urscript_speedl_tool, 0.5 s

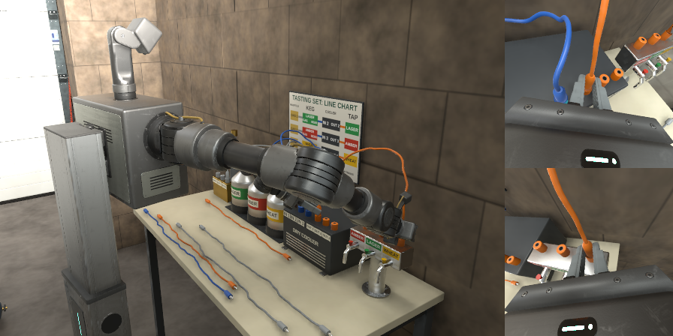R 424 554 1078, 49 53 69, 81 0 -58, 15. L 216 584 1326, 84 53 -6, -7 0 -100, 15. Base. Camera 785, -1 30 95, 100 2 0

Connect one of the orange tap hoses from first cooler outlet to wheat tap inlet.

speedl(in_tool([0.001, 0.001, 0.001, 0.00, 0.01, 0.00]), a=5) # right
rq_move(192) # right
speedl(in_tool([0.000, 0.001, 0.000, 0.00, 0.01, 0.01]), a=5) # left
rq_move(192) # left
set_base([0.000, 0.000, 0.000])
